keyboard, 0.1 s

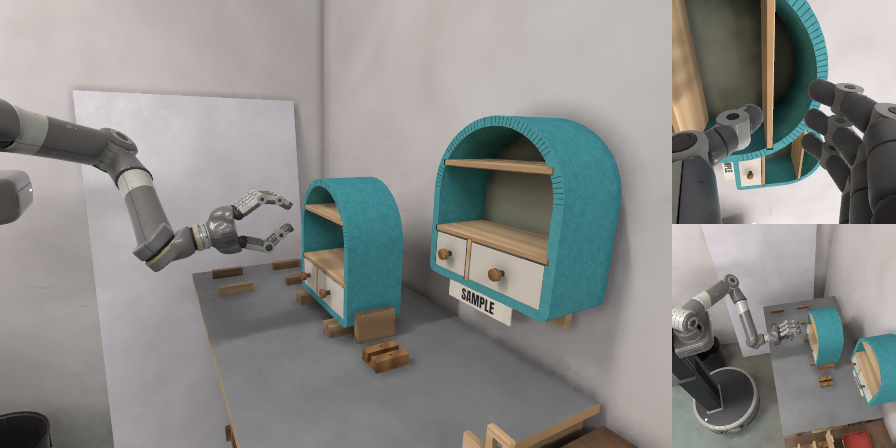R -131 183 891, 89 -17 42, -15 -99 -7, 40, tips 0 -33 176, 30 31 178, 0 30 178, -30 30 178. Base. Camera 466, 0 22 98, 100 -1 0

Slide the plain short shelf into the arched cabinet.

esc
